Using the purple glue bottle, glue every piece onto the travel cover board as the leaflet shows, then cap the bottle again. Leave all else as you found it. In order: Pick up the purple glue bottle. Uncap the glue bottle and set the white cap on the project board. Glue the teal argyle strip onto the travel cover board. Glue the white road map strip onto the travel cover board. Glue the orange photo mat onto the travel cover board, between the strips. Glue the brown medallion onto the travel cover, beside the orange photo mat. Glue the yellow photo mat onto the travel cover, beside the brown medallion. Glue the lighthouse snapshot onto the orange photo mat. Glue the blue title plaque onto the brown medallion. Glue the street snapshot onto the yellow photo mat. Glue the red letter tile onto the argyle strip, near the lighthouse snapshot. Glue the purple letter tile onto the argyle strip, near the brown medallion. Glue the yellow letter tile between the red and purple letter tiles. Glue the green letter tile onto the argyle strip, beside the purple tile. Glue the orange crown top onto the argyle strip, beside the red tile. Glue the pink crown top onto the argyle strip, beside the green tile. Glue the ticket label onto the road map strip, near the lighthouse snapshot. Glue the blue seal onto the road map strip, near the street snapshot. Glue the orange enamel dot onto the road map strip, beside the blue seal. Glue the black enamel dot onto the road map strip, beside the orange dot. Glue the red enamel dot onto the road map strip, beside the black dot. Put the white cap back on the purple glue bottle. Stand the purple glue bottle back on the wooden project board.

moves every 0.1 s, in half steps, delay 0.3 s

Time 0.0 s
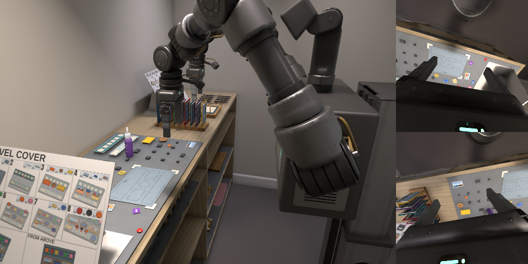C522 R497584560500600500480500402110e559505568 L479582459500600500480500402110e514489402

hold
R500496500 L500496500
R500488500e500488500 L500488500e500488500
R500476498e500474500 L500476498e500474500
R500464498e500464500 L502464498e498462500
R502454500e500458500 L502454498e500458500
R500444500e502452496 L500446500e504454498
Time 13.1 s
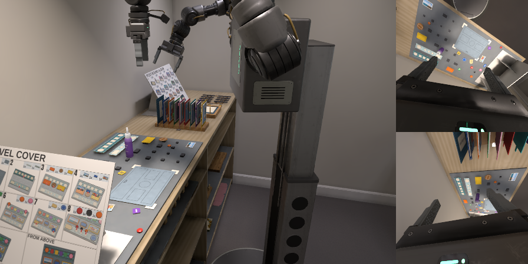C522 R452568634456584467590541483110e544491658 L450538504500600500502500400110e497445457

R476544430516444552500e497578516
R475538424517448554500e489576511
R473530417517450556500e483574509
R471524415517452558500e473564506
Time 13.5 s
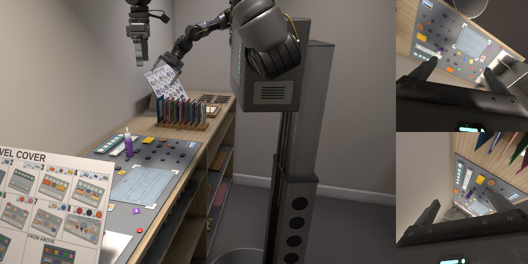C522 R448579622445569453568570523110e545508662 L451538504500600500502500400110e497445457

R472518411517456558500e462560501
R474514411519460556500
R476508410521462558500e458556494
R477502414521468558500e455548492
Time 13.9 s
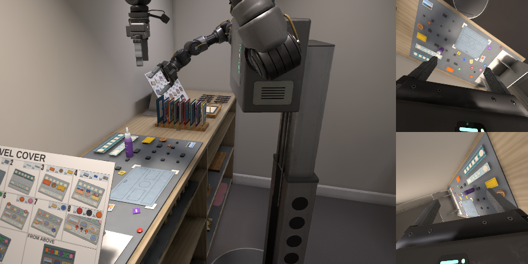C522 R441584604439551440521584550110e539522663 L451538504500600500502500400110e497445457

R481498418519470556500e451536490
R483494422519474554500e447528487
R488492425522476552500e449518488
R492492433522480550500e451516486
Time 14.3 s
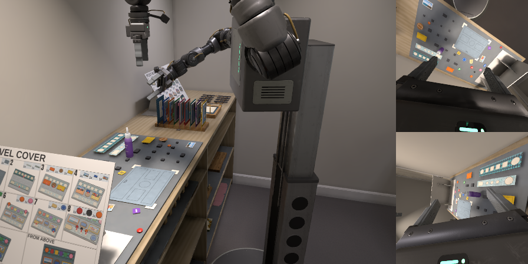C522 R436585585437535431473574562110e530532662 L451538504500600500502500400110e497445457

R493490439520482546500e453510486
R495490445518484542500e457508486
R496490451519486540500e461506487
R498492458519488536500e463502487
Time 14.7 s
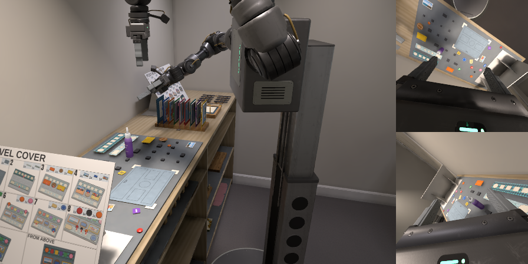C522 R434583570438524425440547565110e519536659 L450538504500600500502500400110e497445457

R497492466517490532500e465496487
R499492470514492529500e469498487
R500492476512492525500e475496490
R500494480510494519500e481496492
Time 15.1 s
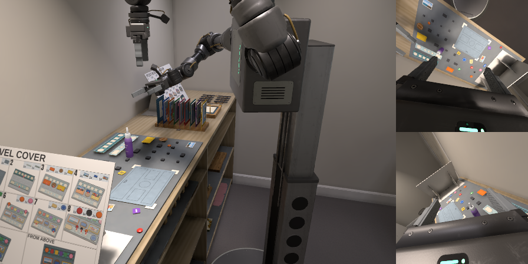C522 R433581561440518422425520563110e511536656 L450538504500600500502500400110e497445457

R499496486507496515500e485500493
R501496490505498510500e490500495
R501498494e494498497
hold
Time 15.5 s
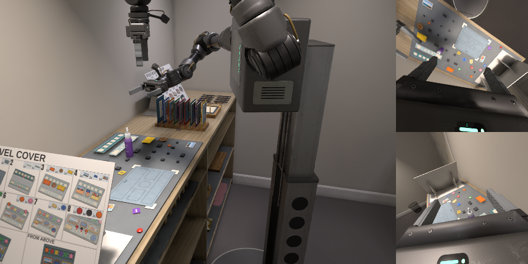C522 R433580557441514421420503560110e506536654 L450538504500600500502500400110e497445457

hold
hold
R500550500500498500480
R500600500500498502462
R500624498
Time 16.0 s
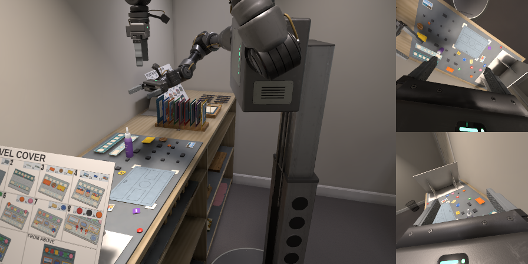C522 R433579556441514421420500560110e505535654 L450538504500600500502500400110e497445457

R498622496e465570461
R497616492
R495604490
R493604487
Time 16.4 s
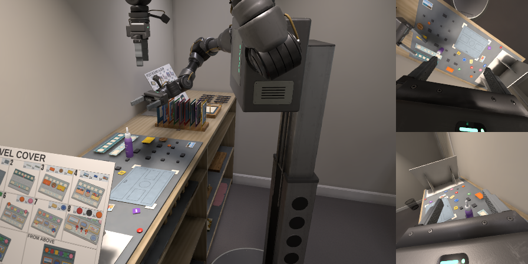C522 R432599556441513420419500559078e499549647 L450538504500600500502500400110e497445457

R491594487
R495562492
hold
R500502500
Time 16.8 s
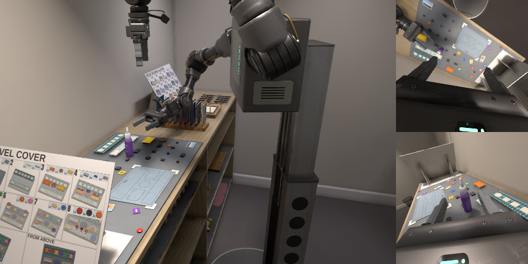C522 R431622554442513420419500559072e495564637 L451538504500600500502500400110e497445457

hold
hold
hold
hold
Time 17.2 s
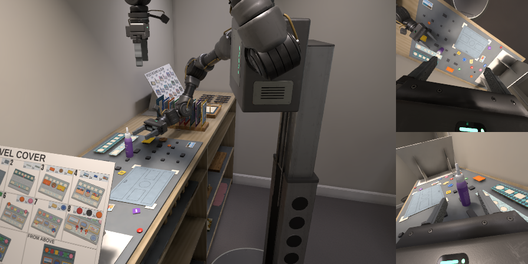C522 R431628553441513420419500559072e495567636 L450538504500600500502500400110e497445457

hold
hold
R500498498
hold
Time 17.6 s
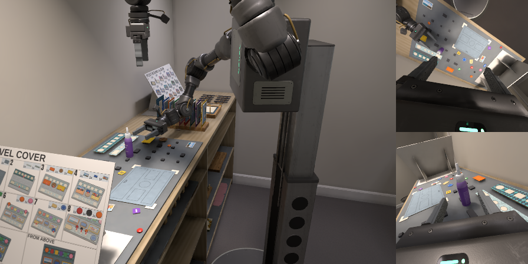C522 R431628553441513420420500559072e495566636 L450538504500600500502500400110e497445457

hold
R484512481
R467522459
R461522446
R461516446e466518453
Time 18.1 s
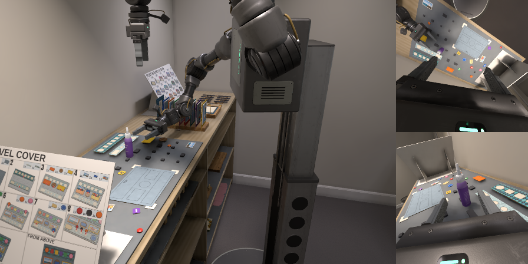C522 R429628552441513420420500559072e494567634 L451538504500600500502500400110e497445457

R462512447
R462508449
R469504459
R480504472
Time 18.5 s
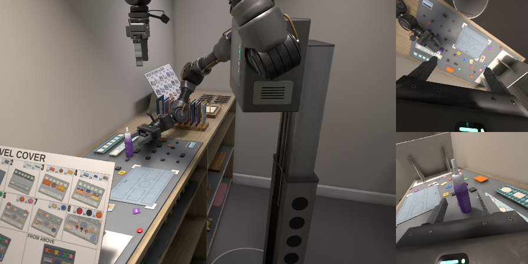C522 R422632542441513420419500559072e487573624 L450538504500600500502500400110e497445457

R491502487
hold
hold
hold
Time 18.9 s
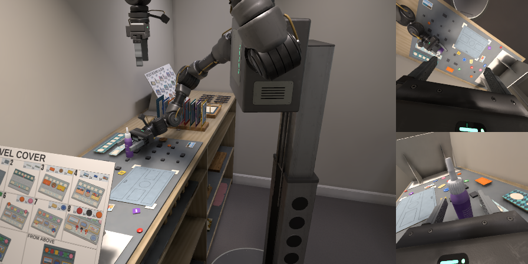C522 R416633534441513420419500559072e484575618 L450538504500600500502500400110e497445457

R500500500502500500460
R500500500502500500460
R500500500500500500460
R500500500500500500460
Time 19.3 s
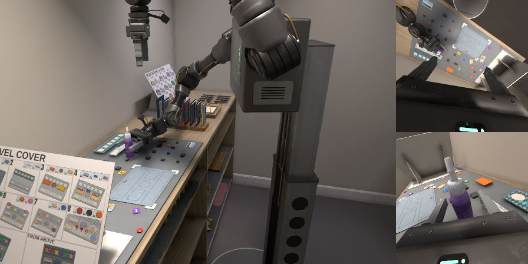C522 R416633534441514420419500559072e484575618 L451538504500600500502500400110e497445457

R500500500500500500460
R500498500500500500462
hold
hold
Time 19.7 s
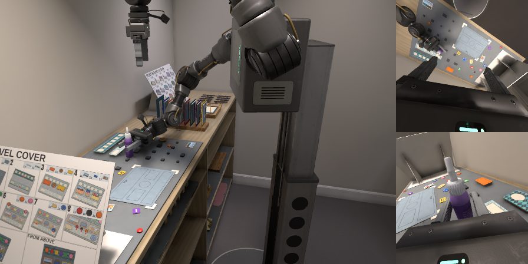C522 R416633534441514420419499559033e484575618 L450538504500600500502500400110e497445457

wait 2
R502472496 L494514499500466500493
R503448488 L486528501500432500487e457528486
R508454457 L482536500500418500500e449536486
R515470421 L482536500500416500494e455534490
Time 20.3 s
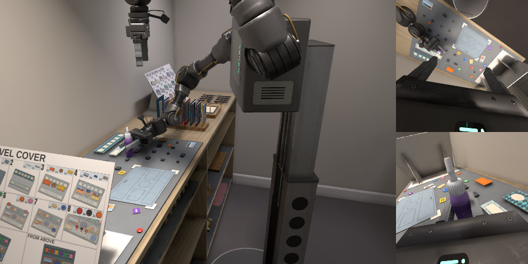C522 R416633534441514420419499559032e484573620 L450538504500600500505500400110e496446457

R519484399 L482534498500418500500
R521492393 L484534499500418500493
R523496394500502498500e475524436 L486534501500418502500
R520496403e477520436 L486534503500418502494
